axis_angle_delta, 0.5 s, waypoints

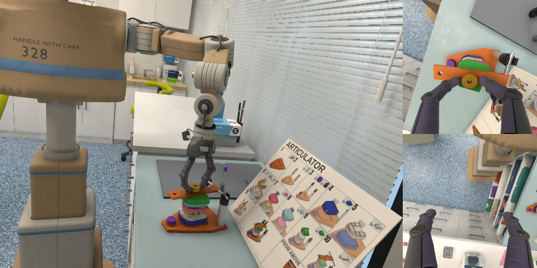R 285 -197 424, 0 0 -100, 0 100 0, 126, tips 0 -74 146, 0 74 147. L 430 383 125, 0 0 -100, -37 93 0, 35, tips 0 26 146, 0 -26 147. Base. Camera 1106 102 509, -88 36 -30, 33 93 15

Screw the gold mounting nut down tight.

right position: 0.0 0.0 0.0; rotation: 0.49 -0.87 0.04 0.1
left position: 0.0 0.0 0.0; rotation: 0.01 -0.22 -0.98 0.2; gripper: 1.0; thumb: 0.0 -1.3 -0.3; index: 0.0 1.9 -0.6
base: 0.0 0.0 0.0
